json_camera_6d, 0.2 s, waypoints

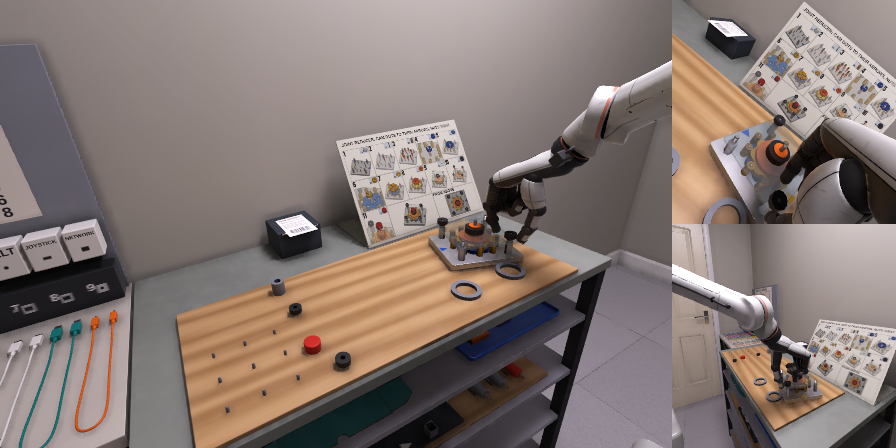R 389 14 786, 7 90 42, -53 -32 78, 22, tips 21 37 177, 20 101 178, 9 61 103, -14 57 93, -30 54 82. Base. Camera 1257, -8 -91 -42
{"arm": {"position": [0.389, 0.014, 0.786], "rotation": [-0.842, 0.283, -0.459, -0.533, -0.320, 0.783], "gripper": 0.022, "thumb": [0.021, 0.037, 0.177], "index": [0.020, 0.101, 0.178], "middle": [0.009, 0.061, 0.103], "ring": [-0.014, 0.057, 0.093], "little": [-0.030, 0.054, 0.082]}, "base": [0.000, 0.000, 0.000]}

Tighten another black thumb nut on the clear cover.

{"arm": {"position": [0.389, 0.015, 0.786], "rotation": [-0.843, 0.283, -0.458, -0.533, -0.318, 0.784], "gripper": 0.020, "thumb": [0.021, 0.037, 0.177], "index": [0.020, 0.095, 0.178], "middle": [0.009, 0.061, 0.104], "ring": [-0.014, 0.057, 0.094], "little": [-0.030, 0.055, 0.084]}, "base": [0.000, 0.000, 0.000]}
